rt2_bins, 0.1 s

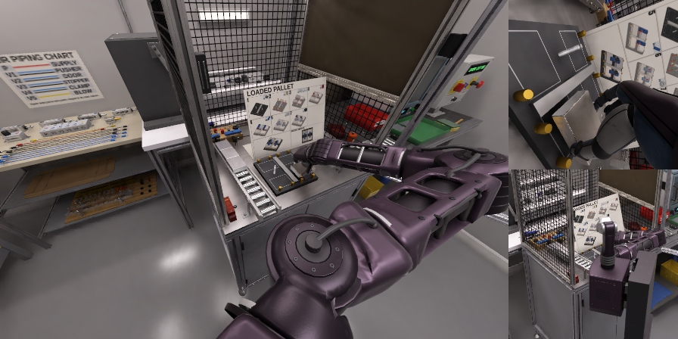R 171 -612 59, -17 -40 -90, 91 -42 2, 36, tips 15 7 105, 15 73 106, 5 38 53, -8 35 47, -18 35 43. Base. Head -60 43. Camera 90 -76 515, 36 -63 -68, -87 -50 0

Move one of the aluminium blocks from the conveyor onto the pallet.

0 128 127 128 128 128 128 187 128 128 128 128 128 128 128 128 128 128 128 128 128 128 128 128 128 128 128 128
